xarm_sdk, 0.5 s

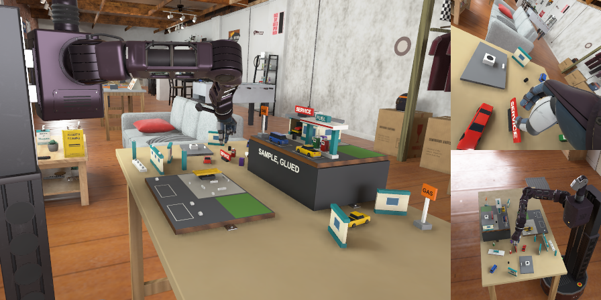R 542 -44 925, 0 0 -100, 77 64 0, 20, tips 13 24 103, 19 56 104, 5 57 104, -8 34 54, -18 33 49. Base. Camera -141 -986 1187, 58 78 -25, 81 -59 3
arm.set_servo_cartesian([542.2, -44.4, 925.0, -179.8, -0.2, 129.6])
arm.set_gripper_position(212)
arm.move_thumb(13.2, 23.7, 103.2)
arm.move_index(19.4, 56.1, 104.4)
arm.move_middle(5.0, 56.6, 104.3)
arm.move_ring(-8.2, 33.6, 54.2)
arm.move_little(-18.1, 33.3, 49.1)
base.move(0.0, 0.0, 0.0)

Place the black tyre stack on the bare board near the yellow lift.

arm.set_servo_cartesian([634.0, 41.1, 923.3, -180.4, 0.1, 104.9])
arm.set_gripper_position(283)
arm.move_thumb(13.1, 19.4, 104.6)
arm.move_index(19.9, 58.9, 105.7)
arm.move_middle(5.0, 59.0, 105.3)
arm.move_ring(-8.2, 33.6, 55.7)
arm.move_little(-18.0, 32.7, 50.3)
